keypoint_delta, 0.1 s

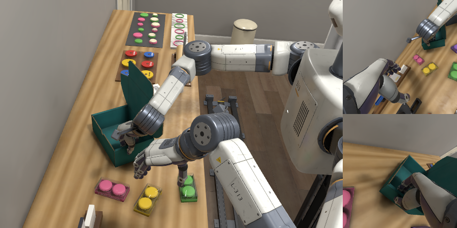R -97 829 838, 1 100 -1, -60 1 80, 5, tips 16 34 124, 20 54 126, 4 53 125, -13 52 122, -28 51 109. L 22 609 534, 0 100 0, 90 0 -44, 74, tips 15 -2 124, 21 -91 125, 4 -92 125, -12 -92 122, -28 -94 108. Camera 893, 4 62 78, 100 -7 0

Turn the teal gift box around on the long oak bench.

R514499505501501507502501495t500514496i500491497m500497499r501499499l500499500 L500500500504500498496500502t500500500i500500500m500500500r500500500l500500500
